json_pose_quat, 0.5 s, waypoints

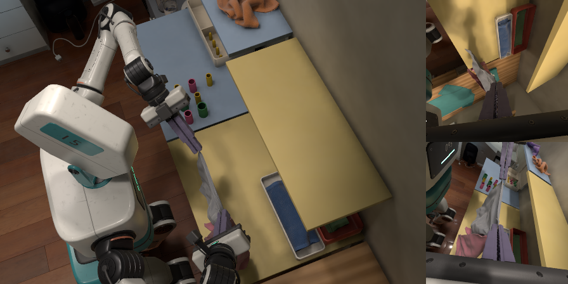R 336 -217 385, 27 71 -65, 92 0 38, 3. L 336 -3 387, 29 -67 -68, 92 1 38, 3. Base. Camera 267 -600 1515, 9 46 -88, 93 -35 -9
{"right": {"position": [0.336, -0.217, 0.385], "rotation": [0.138, -0.589, -0.693, -0.393], "gripper": 0.003}, "left": {"position": [0.336, -0.003, 0.387], "rotation": [0.379, 0.694, 0.600, -0.120], "gripper": 0.003}, "base": [0.000, 0.000, 0.000]}

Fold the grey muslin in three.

{"right": {"position": [0.357, -0.158, 0.338], "rotation": [0.113, -0.572, -0.699, -0.413], "gripper": 0.000}, "left": {"position": [0.357, 0.057, 0.341], "rotation": [0.399, 0.700, 0.585, -0.091], "gripper": 0.006}}
